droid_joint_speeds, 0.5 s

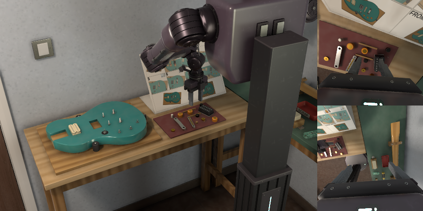R joints -12 120 15 124 -73 25 135, 378 -348 408, 0 0 -100, 0 -100 0, 110. L joints 49 9 -74 65 -76 -40 154, 442 -1 78, 0 0 -100, 31 -95 0, 51. Torso joints 924. Base. Camera -990 733 1045, 80 -30 -52, -37 -93 -3

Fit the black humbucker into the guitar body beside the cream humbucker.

[0.00, 0.00, 0.01, 0.00, 0.00, 0.00, 0.01, 0.00, -0.01, -0.25, -0.04, -0.30, 0.14, -0.04, -0.04, 0.53, 0.000, 0.000, 0.000, 0.000]
